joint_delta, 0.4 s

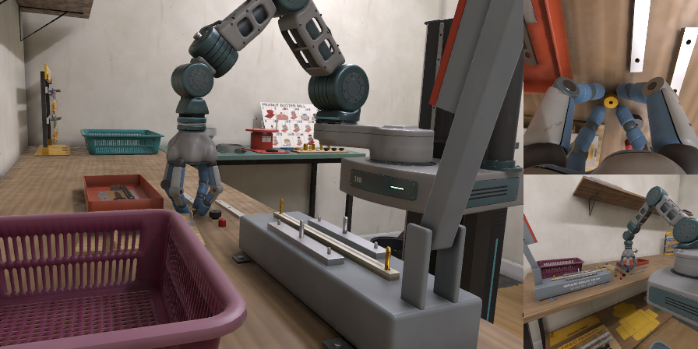R joints 67 -65 34 108 0 39 -129, 504 -170 19, 0 0 -100, -59 80 0, 31, tips 0 -25 157, 25 0 157, 0 25 157, -24 0 157. Torso joints 533. Camera 871 664 230, -54 -83 -15, -84 54 3

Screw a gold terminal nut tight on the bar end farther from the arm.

R501500499501500499500490t500505500i495500500m500495500r505500500
